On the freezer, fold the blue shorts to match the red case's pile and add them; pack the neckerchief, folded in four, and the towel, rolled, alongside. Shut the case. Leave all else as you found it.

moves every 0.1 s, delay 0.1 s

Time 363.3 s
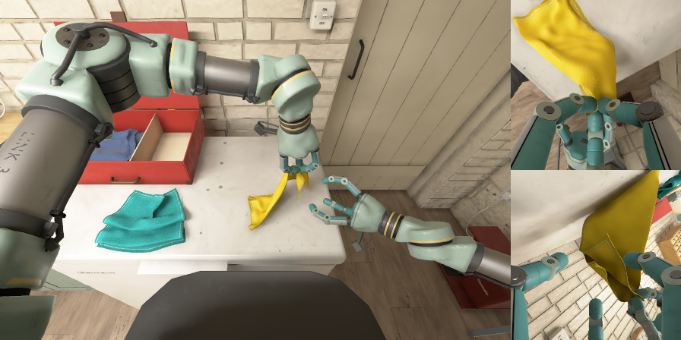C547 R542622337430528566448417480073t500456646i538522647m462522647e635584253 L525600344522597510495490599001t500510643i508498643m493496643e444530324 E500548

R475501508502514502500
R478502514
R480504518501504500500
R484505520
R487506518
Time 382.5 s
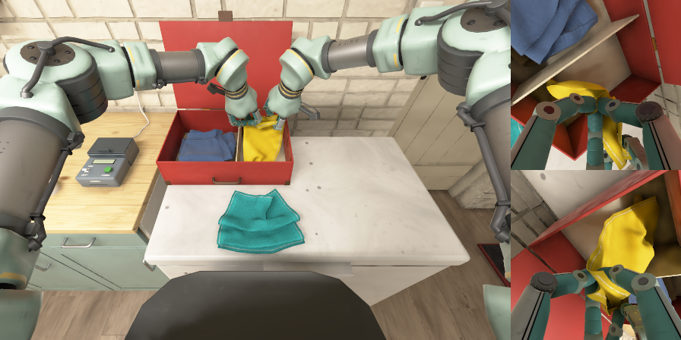C547 R513601394485590541413508452000t500492642i507505644m492500643e567522320 L491601394515590541496459591001t500509643i508498643m494495643e429535323 E500548

R501520521510500500500e494528509 L500519521510499500500
R501519521510501500500e495531509 L500519522510499500500
R501519522510501501500 L500518523510499500500
R501517523510501501500 L500516523510499500500
R501516523510501501500 L500514524511499500500
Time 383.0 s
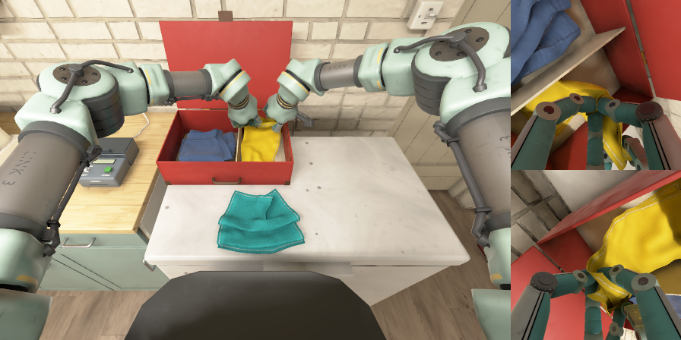C547 R513609404485584553412514454000t500492642i507505644m493500643e565531323 L491609404515584552495448585001t500509643i508498643m494495643e432543325 E500548

R501514523510501500500 L500513524511499500500
R501513524511501500500 L500512524511499500500
R501512525511501500500e491534504 L499510525511499499500
R501512525511501500500 L500509526511499499500
R502510525510501500500 L500508525511499500500
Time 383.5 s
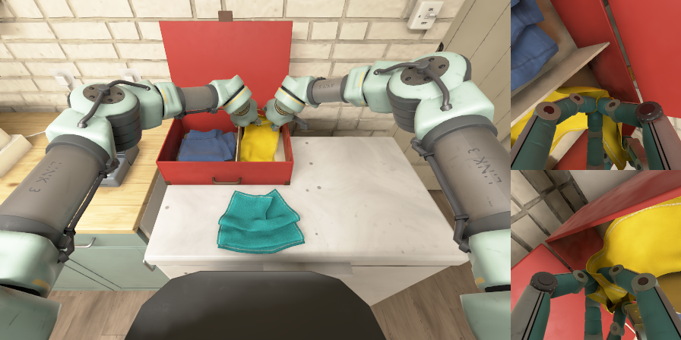C547 R513614415486575565412520457000t500492642i507505644m493500643e562540325 L491614415514575564494436576001t500509643i508498643m494495643e437551325 E500548

R502509523510501500500 L500507523510499500500
R502506519508500500500 L500504519509500500500
R501505514507500500500 L499503515507500500500
R502502508 L499501508505500500500
hold
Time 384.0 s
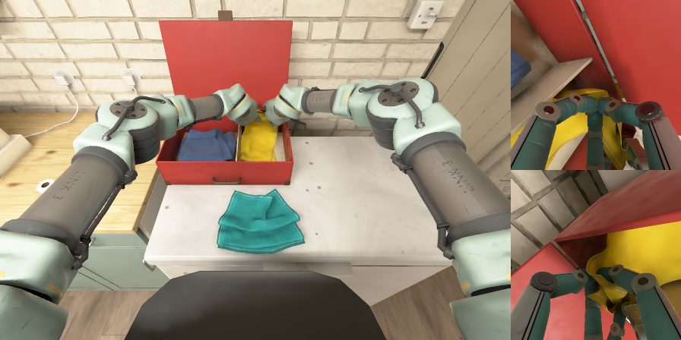C547 R513617424486567573412525460000t500492642i507505644m493500643e557550326 L492617424514567573494427568001t500509643i508498643m494495643e443558325 E500548

L499498499
hold
hold
R501501494499500500500 L499499495499499499500
R500502492498500500500 L499501492497498499500
R500504488496500500500 L499503489495498498500
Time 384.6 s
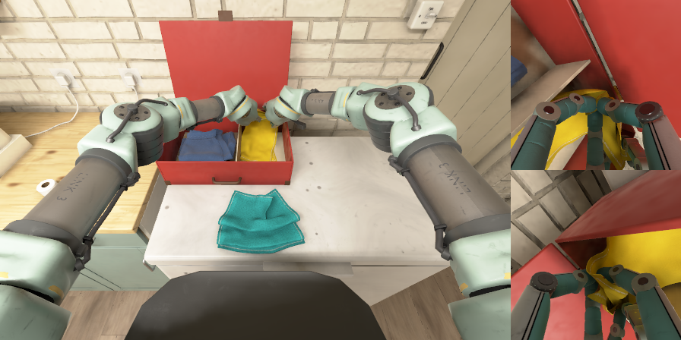C547 R513617425486566574412525461000t500492642i507505644m493500643e557551326 L492617425514566574493426567001t500509643i508498643m494495643e444560325 E500548

R500504485495500500500 L499503486494497497500
R501504482493500500500 L499504483493497496500
R501504481492500500500 L499504481492496496500
R501504480492499500500 L499504480491495495500
R501504480492499500500 L499504480490494495500
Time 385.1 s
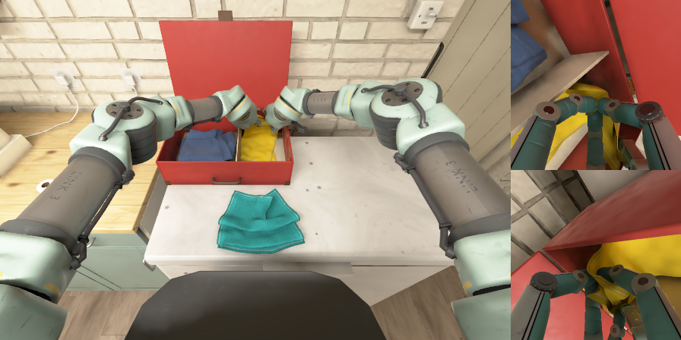C547 R513620420486572568412522458000t500492642i507505644m493500643e559550326 L492620420514572568487433573001t500509643i508497643m494495643e441559325 E500548

R500504480491499500500 L499504480490494495500
R500504480491500500500 L499504480489494495500
R500504481491500500500 L499504481490494495500
R501504482492499500500 L499504482490494495500
R501504485493499500500 L499505485492494496500
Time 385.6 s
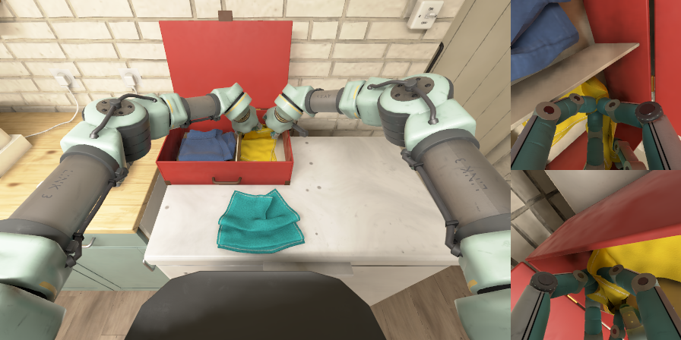C547 R513622412485580558412516455000t500492642i507505644m493500643e561548325 L492622412515580558476446580001t500509643i508497643m494495643e438557325 E500548

R501503488494499500500 L499504488493495497500
R500501492 Lm523514481
L498502495
hold
hold
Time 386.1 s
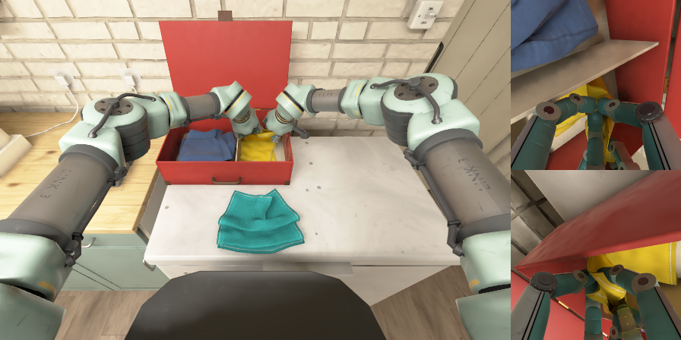C547 R513624409485584553412513454000t500492642i507505644m493500643e562548325 L492623409515584553470453583001t500509643i508497643m493495643e438557325 E500548

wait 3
R500499496 L499499496t500482489
R500499494 L500497494t500490494i483508488m515509489
R500499492 L501495492t500505500i500498499m498500499
R499499491 L502494491t500515503i513491503m486493503
R499500490 L502493491t500517504i515489504m483491504
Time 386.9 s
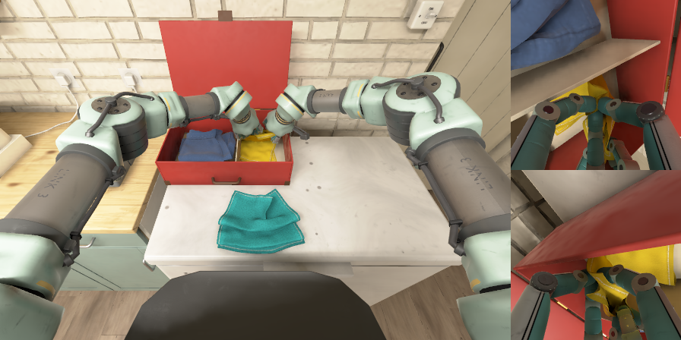C547 R513624408485584553412513454000t500492642i507505644m493499643e563547325 L492623408515584553470453583004t500512643i509497643m492495643e437556325 E500548

R498500491 L502493491i515489504m485491504
R498501492 L501492491t500505501i510493502m493496502
R498501492 L499491492t500501500i508495501
L496487492
L492484491t500501500i505498500m499500500
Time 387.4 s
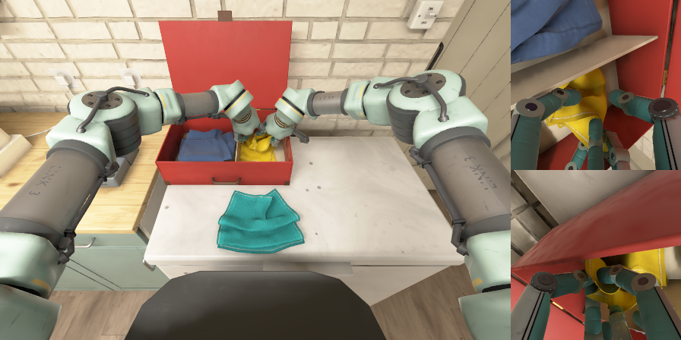C547 R512625405485584553412513454000t500492642i507505644m493499643e564546325 L493620405515584553470453583038t500526647i524485647m477487647e435554325 E500548

L487478489
R499499497 L483473486t500501500m499499500e479480497
R498501496499501498500 L480470483499501499500t500501500i500501500e474477495
R497503495497501497500 L477468481498501498500i497502500
R496506494496501495500 L475468479496501497500
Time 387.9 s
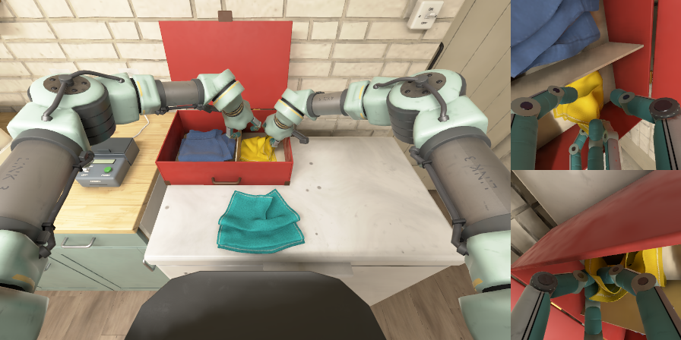C547 R512626405486584552412514454000t500492642i507505644m493499643e564546325 L487611400515584553470453583042t500528647i528484647m476486647e427547324 E500548

R494508493494501493500 L474468477495501496500
R493510491493502492500 L474469476494502496500
R493512490493502491500 L474471475494502496500i499501500
R494513490493502491500 L474473474495502496500
R495513491494502491500 L476476475495502496500
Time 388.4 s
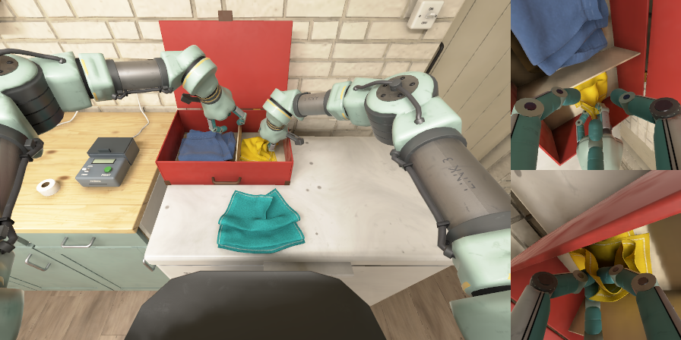C547 R510630402496589545413519454000t500492642i507505644m493499643e556547326 L476599391521586547469461587040t500528647i525486647m476486647e412538319 E500548

R497511492495502492500 L480480478496501497500
R498508493496501494500 L484485482497501497500
R499505495 L491490488
hold
L500497497499500500500
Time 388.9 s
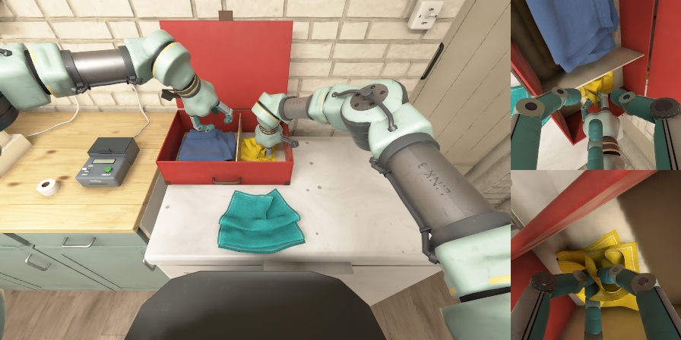C547 R509634400505592539414524454000t500492642i507505644m493499643e548551326 L469592384525587543469466589040t500528647i524486647m476486647e401534313 E500548

hold
L501499499
hold
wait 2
R503498497
R504498497
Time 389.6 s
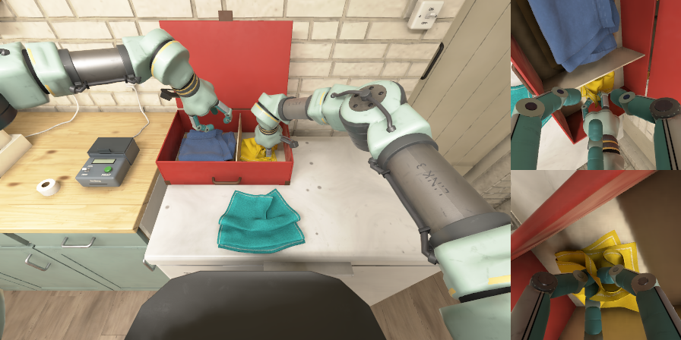C547 R509635400505592539414524454000t500492642i507505644m493499643e547551326 L469592384525587542469466589040t500528647i524486647m476486647e401534313 E500548

hold
hold
hold
hold
R500496499501500501500
R500493501502500503500
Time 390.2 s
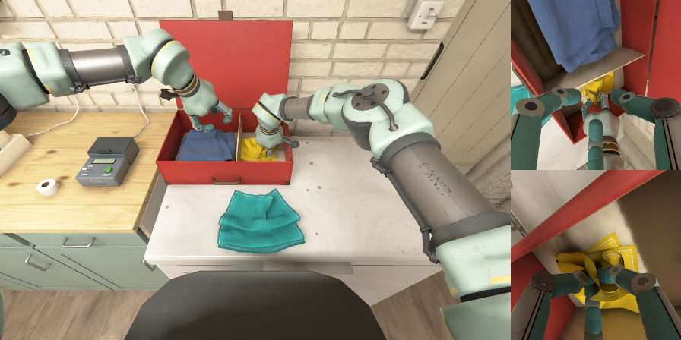C547 R510635399505592539414524454000t500492642i507505644m493499643e548550326 L469592384525587542469466589040t500528647i524486647m476486647e401534313 E500548

R499490504503499505500
R498488506503499507500
R497486508504498509500
R497484509505498510500
R496484509505497511500
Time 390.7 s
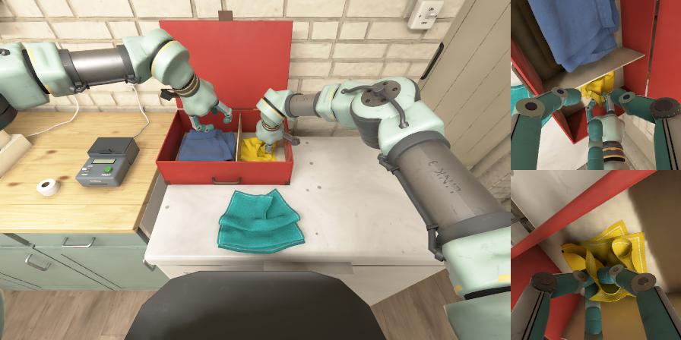C547 R508631402496590543413518454000t500492642i507505644m493499643e551549326 L469592384525587542469466589040t500528647i524486647m476486647e401534313 E500548

R495484508506497511500
R495485508506497512500
R494485508506498512500e512504500
R494485508505498512500e510504499
R493484507505498512500
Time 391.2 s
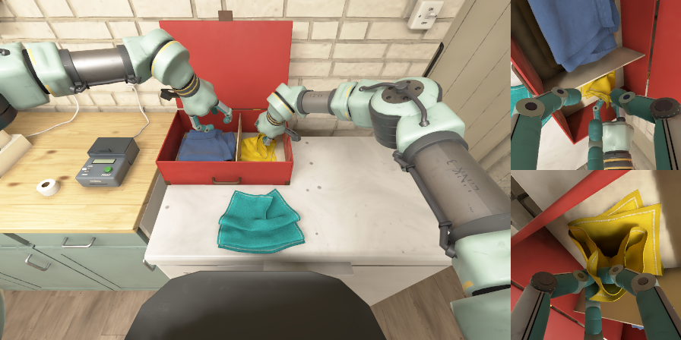C547 R505625407481585549413508452000t500492642i507505644m493499643e558549326 L469592384525587542469466589040t500528647i524486647m476486647e401534313 E500548

R492485507505497511500
R492487505505497510500
R493489505505498509500
R495491503504499507500
hold
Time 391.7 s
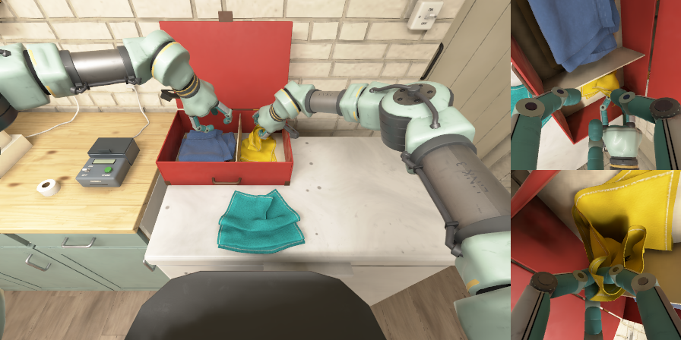C547 R502620410467578554414498449000t500492642i507505644m493499643e562551325 L469593384525587542469466589040t500528647i524486647m476486647e401534313 E500548

hold
R500497498
hold
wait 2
R501498497499502502500
R500498497497504504500
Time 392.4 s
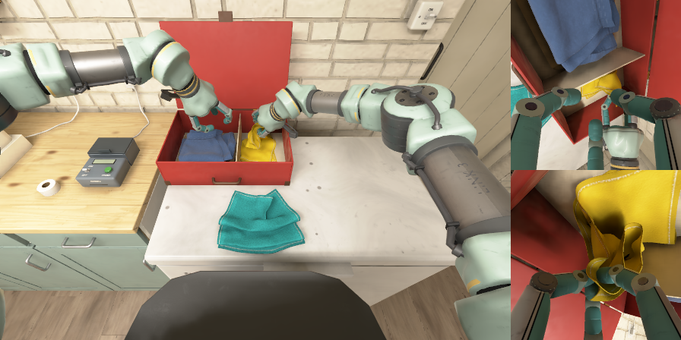C547 R501619411465576555414497449000t500492642i507505644m493499643e563551325 L469593384525587542469466589040t500528647i524486647m476486647e401534313 E500548

R499499497495507507500
R499499497494510510500
R499499496493512512500
R499498496492513513500
R498498496491514513500
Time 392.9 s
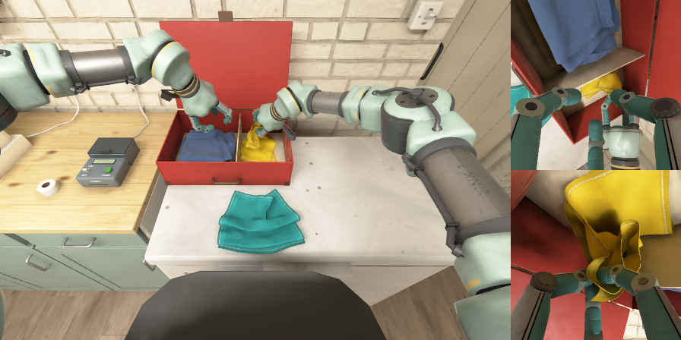C547 R500619411463576553410485459000t500492642i507505644m493499643e564553325 L469593384525587542469466589040t500528647i524486647m476486647e401534313 E500548

R498499496491514513500
R498499496491514513500
R498499496491514513500
R498498496492514514500
R498498496492514514500
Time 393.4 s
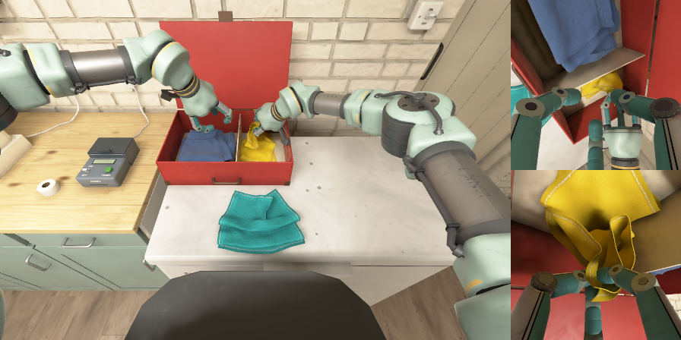C547 R499619410459576551409464480000t500492642i507505644m493499643e565555325 L469593384525587542469466589040t500528647i524486647m476486647e401534313 E500548

R498498495492514514500
R499499496491513513500
R499498496492513513500
R499498497492512512500
R499498496494510510500
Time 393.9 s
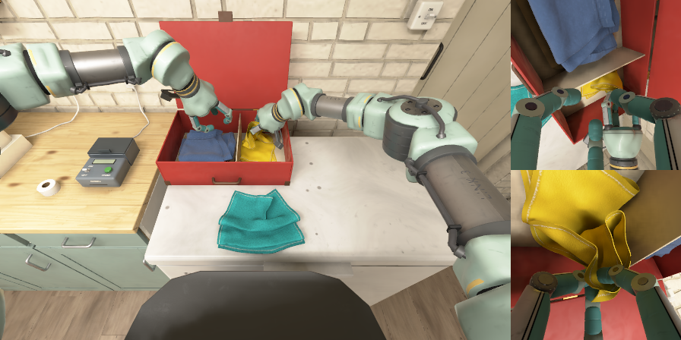C547 R498619409455574550416446503000t500492642i507505644m492499643e566557325 L469593384525587542469466589040t500528647i524486647m476486647e401534313 E500548

R499499496495508508500
R499499497497505505500
hold
R500498497
R500498497
